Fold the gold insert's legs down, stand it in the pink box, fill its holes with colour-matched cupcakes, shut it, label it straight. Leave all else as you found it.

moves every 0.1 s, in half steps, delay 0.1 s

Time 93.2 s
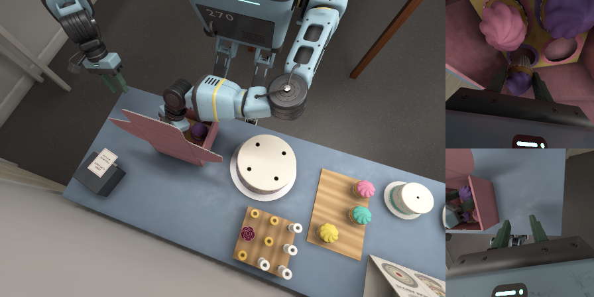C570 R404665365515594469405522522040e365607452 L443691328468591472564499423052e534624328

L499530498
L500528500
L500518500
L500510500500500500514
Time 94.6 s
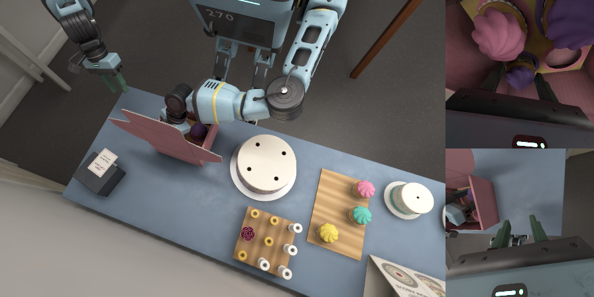C570 R404665365515594469405522522040e365607452 L443692328468591472564500423066e534624328

L533426503502494499500
L554442496502488499500
L574456487503482501510
L592472478504476501500
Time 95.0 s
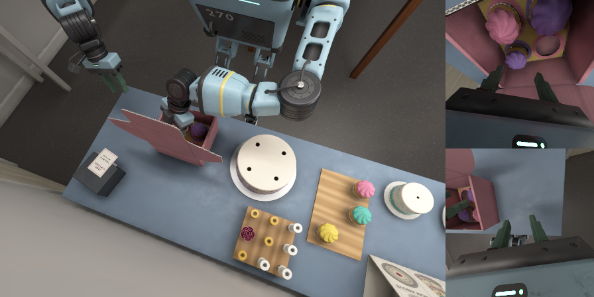C570 R404665365515594469405522522040e365607452 L452676328469591471569500428066e545615323

L605478472504470499500
L610484470504468499500
L608486471504470499500
L610486468504470499500
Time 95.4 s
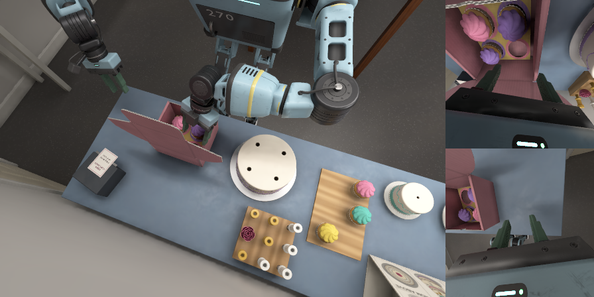C570 R404665365515594469405522522040e365607452 L471672323475591468581502442076e559612320

L610486468504468499500
L610488470506468498500
L608492471506468498500
L610498468504468499500
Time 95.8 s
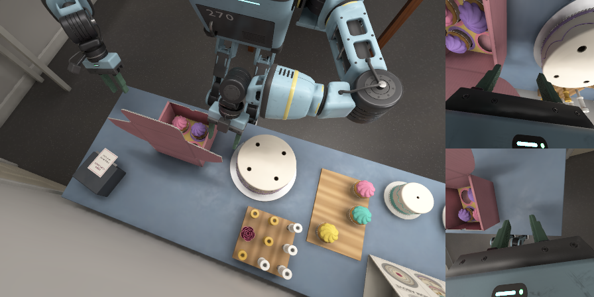C570 R404665365515594469405522522040e365607452 L495669316483593466592503462076e580611321

L610504468504468499500
L610508468504468499500
L610508468504468499500
L608508471504468499500e582492541
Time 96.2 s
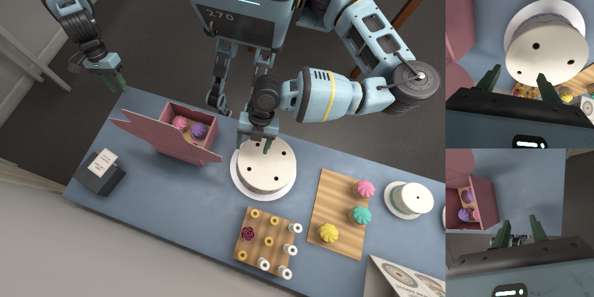C570 R404665365515594469405522522040e365607452 L519669309492594466599503485076e600611327

L610510470504466499500
L610508468504466501500
L608508469504468501500
L610512468504470499500
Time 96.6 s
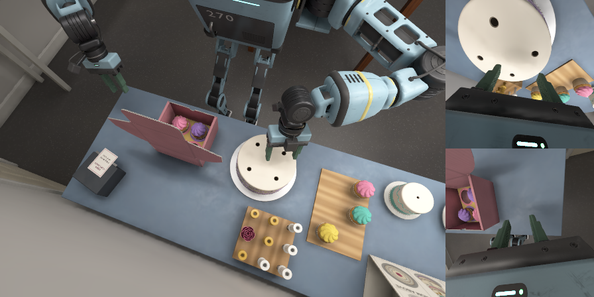C570 R404665365515594469405522522040e365607452 L542671302500595468599504509076e617610337

L608512471504472499500
L608512471504472499500
L606514471504472499500
L608516471504472499500
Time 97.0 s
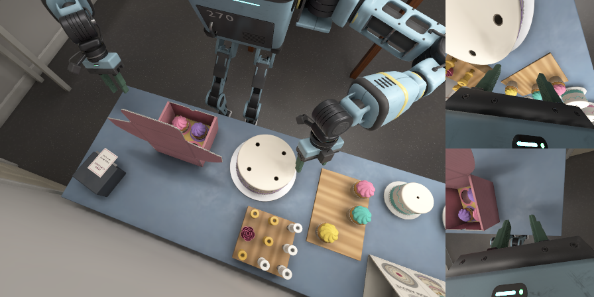C570 R404665365515594469405522522040e365607452 L569674295507596472594503533076e632611351

L608516471502474499500
L608516471502474499500
L606514471504472499500
L598512472504474499500
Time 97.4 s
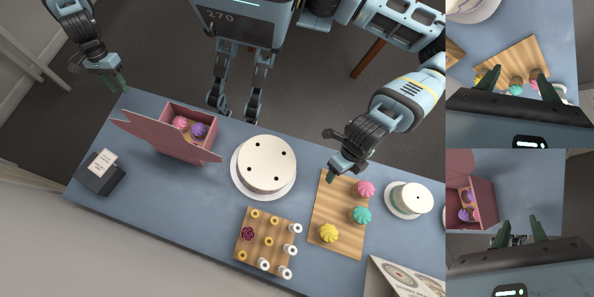C570 R404665365515594469405522522040e365607452 L592677289513596476586501552076e637611358

L587512476502478499500
L566508483501484497500
L540504488499490498500
L517502494
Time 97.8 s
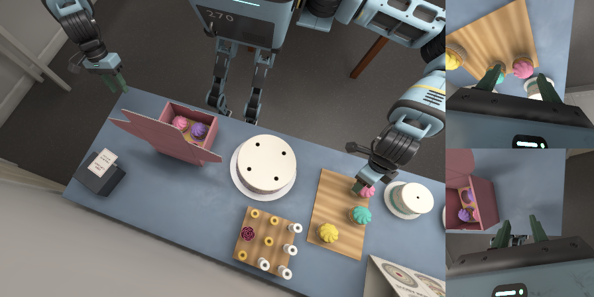C570 R404665365515594469405522522040e365607452 L609679284517597480577500564076e638611360

hold
hold
hold
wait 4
L499508498e498494494
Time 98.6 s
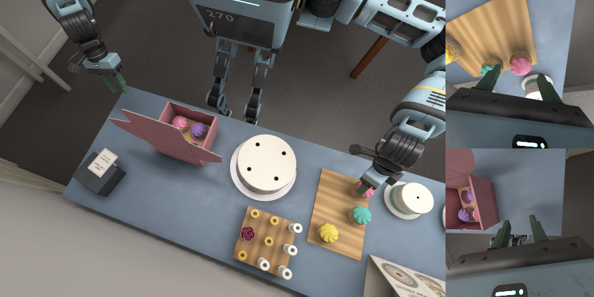C570 R404665365515594469405522522040e365607452 L610679284517596480577500564076e638611361

L503520497500500500497
L507534495
L509548497502500499497
L510552492
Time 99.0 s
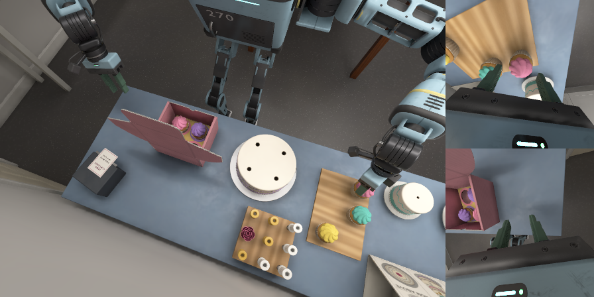C570 R404665365515594469405522522040e365607452 L611685283517597480576500564070e637611359

L510552492500500500497
L506540494
L505528496
L503516497
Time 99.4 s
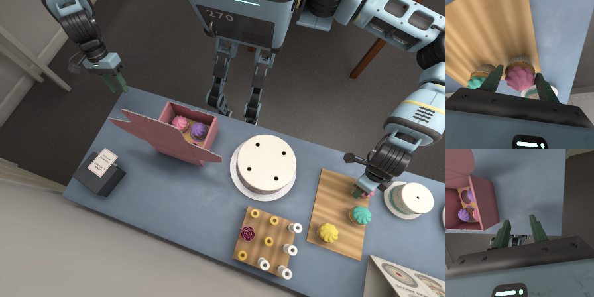C570 R404665365515594469405522522040e365607452 L613694282517597481576499565067e636614356

hold
hold
L500500500500500500497
hold
